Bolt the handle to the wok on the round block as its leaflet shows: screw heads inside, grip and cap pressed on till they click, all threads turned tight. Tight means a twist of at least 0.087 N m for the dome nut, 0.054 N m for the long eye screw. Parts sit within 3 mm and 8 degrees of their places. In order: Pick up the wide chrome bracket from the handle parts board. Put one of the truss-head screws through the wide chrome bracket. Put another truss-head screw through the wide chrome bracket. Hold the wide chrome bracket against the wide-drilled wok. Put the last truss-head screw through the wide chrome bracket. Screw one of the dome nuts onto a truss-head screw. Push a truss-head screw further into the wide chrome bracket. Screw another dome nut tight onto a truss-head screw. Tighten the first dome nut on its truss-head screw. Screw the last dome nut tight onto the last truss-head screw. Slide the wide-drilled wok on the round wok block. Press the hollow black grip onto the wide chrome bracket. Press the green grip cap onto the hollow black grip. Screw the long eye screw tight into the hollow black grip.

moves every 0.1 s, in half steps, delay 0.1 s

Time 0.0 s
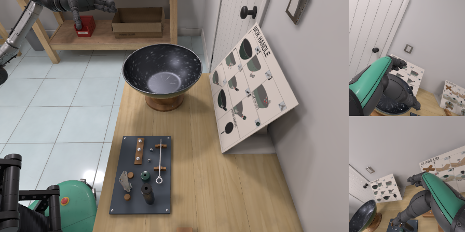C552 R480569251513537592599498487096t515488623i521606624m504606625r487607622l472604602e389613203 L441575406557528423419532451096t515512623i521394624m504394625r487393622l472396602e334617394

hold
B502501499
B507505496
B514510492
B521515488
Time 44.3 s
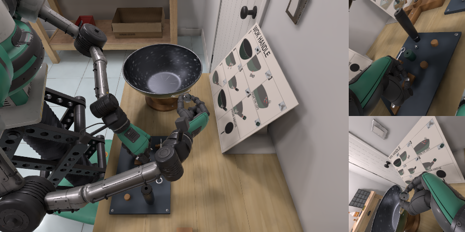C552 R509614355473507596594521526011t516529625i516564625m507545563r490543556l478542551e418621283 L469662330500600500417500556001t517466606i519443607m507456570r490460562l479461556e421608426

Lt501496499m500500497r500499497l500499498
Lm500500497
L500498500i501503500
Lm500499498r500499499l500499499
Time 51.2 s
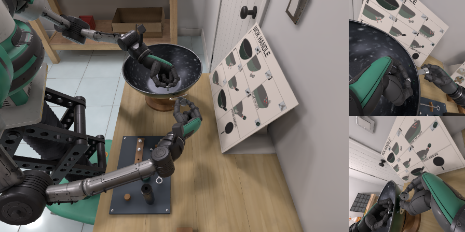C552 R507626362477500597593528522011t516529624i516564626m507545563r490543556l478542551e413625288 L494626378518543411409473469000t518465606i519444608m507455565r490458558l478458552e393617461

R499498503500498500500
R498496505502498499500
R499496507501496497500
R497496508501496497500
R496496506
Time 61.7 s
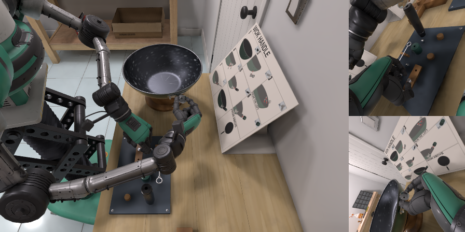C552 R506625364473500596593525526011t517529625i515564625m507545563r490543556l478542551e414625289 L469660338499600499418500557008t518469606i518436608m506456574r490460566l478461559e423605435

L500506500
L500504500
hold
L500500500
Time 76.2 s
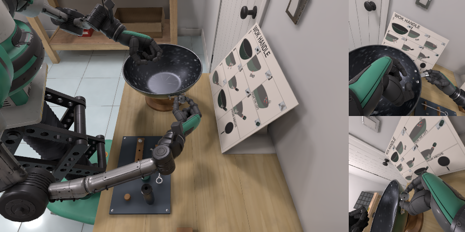C552 R506625364474499597594524525011t516529625i515564625m507545563r490543556l478542551e414626290 L480608387534558426413489452008t518470606i518436608m506457574r490459565l479461559e389612470

L474486477528530498500r500501501
L473486475528530498500
L474488475527528496500
L474490473527528496500
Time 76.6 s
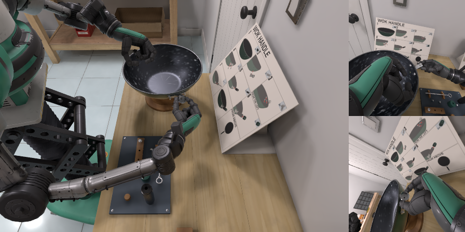C552 R506625364474499597594524525011t516529625i515564625m507545563r490543556l478542551e414626290 L474606382520571433404499470008t518470606i518436608m506457574r490460566l478461559e394607472

L477494471527530496500
L483502468527530496500
L487512464525528497500e539480488
L492522460525528497500
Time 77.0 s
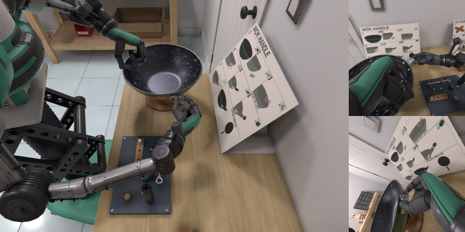C552 R506625364474499597594524525011t516529625i515564625m507545563r490543556l478542551e414626290 L469606377510583445401507491008t518470606i518436608m506457574r490460566l478461559e401603472

L498530454527530496500
L501536451527530496500
L503538450527528496500
L503542450527528496500
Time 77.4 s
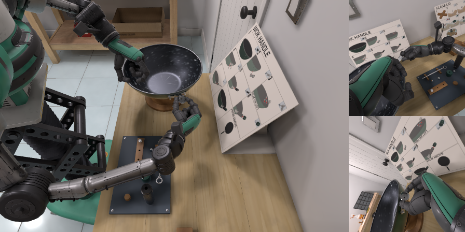C552 R506625364474499597594524525011t516529625i515564625m507545563r490543556l478542551e414625290 L468613368503592460401509514008t518470606i518436608m506457574r490460566l478461559e410601467

L503542450527528496500
L502542448527528496500
L502542448527528496500
L502544448527528496500
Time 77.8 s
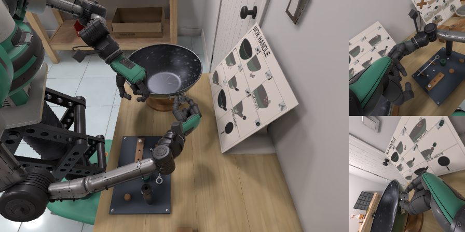C552 R506625364474499597594524525011t516529625i515564625m507545563r490543556l478542551e414625290 L468624357499598481408506538008t518470606i518436608m506457574r490460566l478461559e420599455

L503552450524528495500
L502568453524526495500e525494450
L502588463519520498500e512506461
L501602479510512497500e494522474
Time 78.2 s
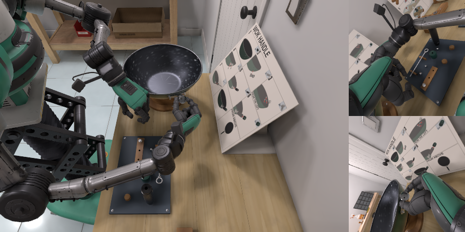C552 R506625364474499597594524525011t516529625i515564625m507545563r490543556l478542551e414625290 L469635349500600497416501553008t518470606i518436608m506457574r490460566l478461559e425598447

L499600494504506498500e481532489
L497580499e482526495
L498552501
hold
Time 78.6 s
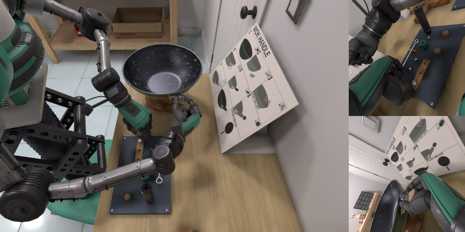C552 R506625364474499597594524525011t516529625i515564625m507545563r490543556l478542551e414625290 L469653347500600501418500557008t518470606i518436608m506457574r490460566l478461559e423602443

L500504500
hold
hold
L498516501500498500500
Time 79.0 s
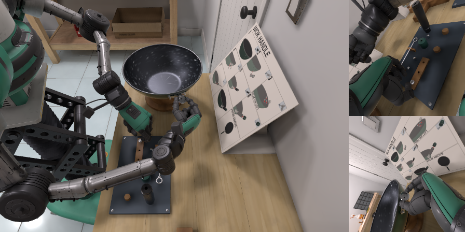C552 R506625364474499597594524525011t516529625i515564625m507545563r490543556l478542551e414625290 L469655347500600500418500557008t518470606i518436608m506457574r490460566l478461559e422603443

L498530501
L500528500
L500516500498500501500
L500510500
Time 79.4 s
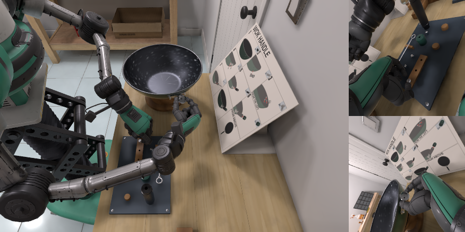C552 R506625364474499597594524525011t516529625i515564625m507545563r490543556l478542551e414625290 L469660347500600500417500556008t518470606i518436608m506457574r490460566l478461559e421605442

L501510502
L500508500
hold
L500502500
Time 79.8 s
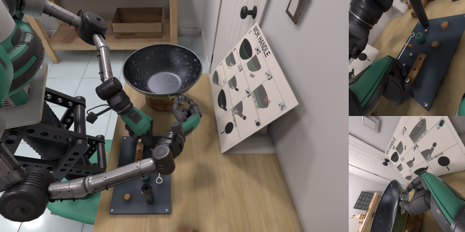C552 R506625364474499597594524525011t516529625i515564625m507545563r490543556l478542551e414625290 L469662347500600500417500556008t518470606i518436608m506457574r490460566l478461559e420606442

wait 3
Lt500495500i501505500
hold
hold
Li500505500
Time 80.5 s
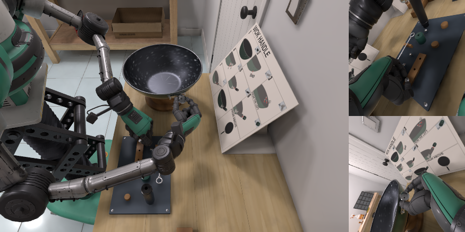C552 R506625364474499597594524525011t516529625i515564625m507545563r490543556l478542551e414625290 L469662347500600500417500556003t518466606i519440608m506457574r490460566l478461559e420606442

Lt500503500i500501500
Lt500500499i500502499m500500499r500500499l500500499
Lt500498498i500502498m500500497r500500497l501500497
Lt500496498i500504498
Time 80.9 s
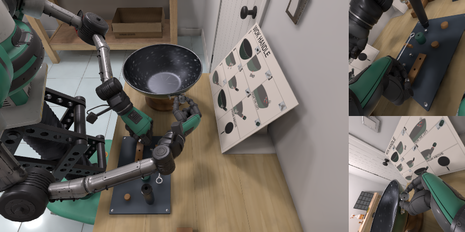C552 R506625364474499597594524525011t516529625i515564625m507545563r490543556l478542551e414625290 L469662347500600500417500556003t518467606i519442608m506457574r490460566l478461559e420606442

Lt500497499m500500497r500500497
Lm500500497r500500497l501499497
Lm500500497
Li501504499m500500497r500500497
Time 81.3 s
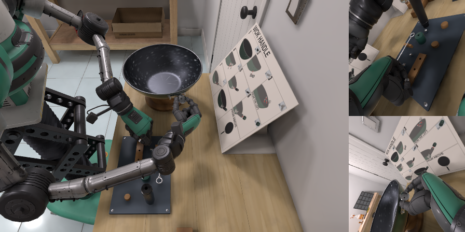C552 R506625364474499597594524525011t516529625i515564625m507545563r490543556l478542551e414625290 L469662347500600500417500556001t518466606i518443607m506456570r490460562l479461556e420606442

Lm500500497l500499498
hold
Lt500497499m500499498r500499498
hold
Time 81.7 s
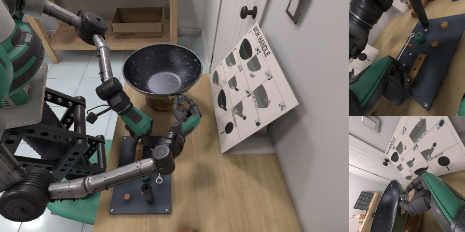C552 R506625364474499597594524525011t516529625i515564625m507545563r490543556l478542551e414625290 L469662347500600500417500556001t518466606i519443608m506456566r490460559l479459553e420606442

hold
L500498500
L500496500m500500499r500498499l500499499
hold
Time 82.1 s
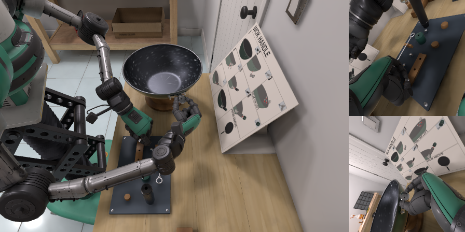C552 R506625364474499597594524525011t516529625i515564625m507545563r490543556l478542551e414625290 L469661347500600500417500556002t517466606i519443608m506455565r490459558l479459552e420606442

L500494500
hold
hold
hold
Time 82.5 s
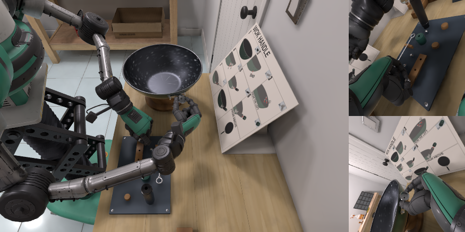C552 R506625364474499597594524525011t516529625i515564625m507545563r490543556l478542551e414625290 L469661347500600500417500556002t517466606i519443608m506455564r490457557l479458552e420606442

L500496500
L500492500
L500486500
L498478501
L498460501
